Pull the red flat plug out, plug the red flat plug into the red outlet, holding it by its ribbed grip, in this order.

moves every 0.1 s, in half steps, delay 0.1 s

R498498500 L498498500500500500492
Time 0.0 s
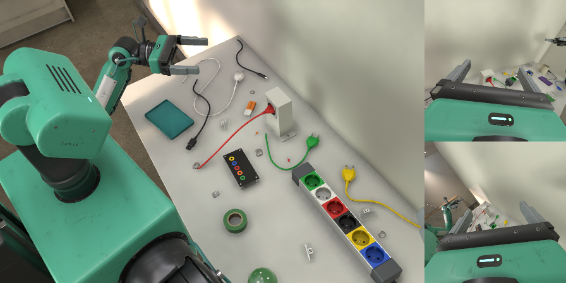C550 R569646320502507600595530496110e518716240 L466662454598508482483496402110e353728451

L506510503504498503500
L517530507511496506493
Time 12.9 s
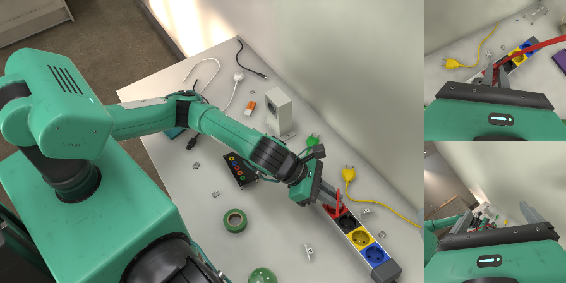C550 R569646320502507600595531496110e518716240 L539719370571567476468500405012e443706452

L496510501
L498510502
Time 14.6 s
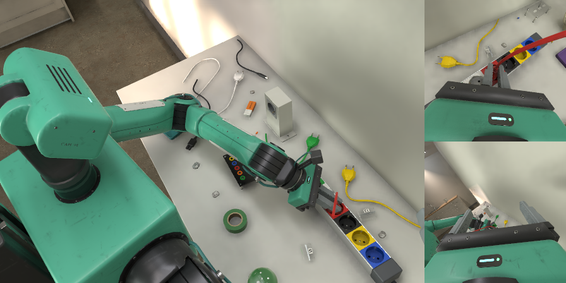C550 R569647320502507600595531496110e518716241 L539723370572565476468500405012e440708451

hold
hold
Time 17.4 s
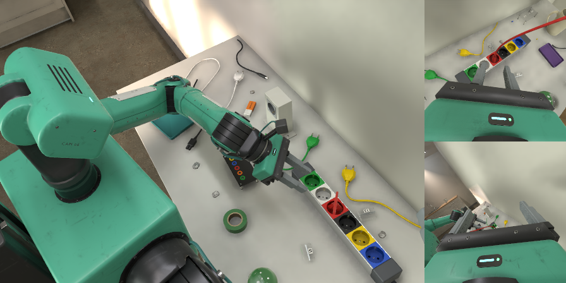C550 R569646320502507600595531496110e518716240 L520702376571566476468500405040e436700462

hold
hold
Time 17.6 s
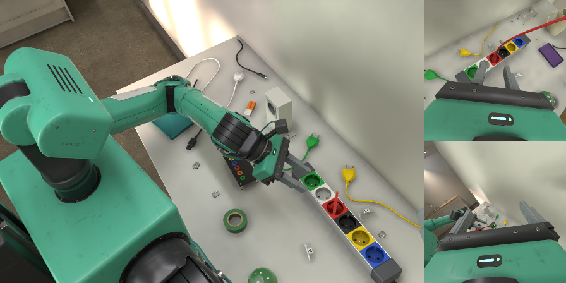C550 R569646320502507600595531496110e518716240 L520702376571566476468500405040e436700462

hold
hold
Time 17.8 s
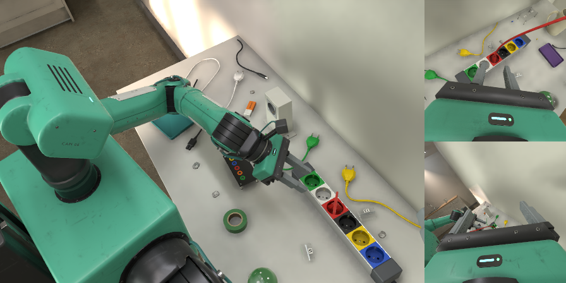C550 R569646320502507600595531496110e518716240 L520702376571566476468500405040e436700462

done
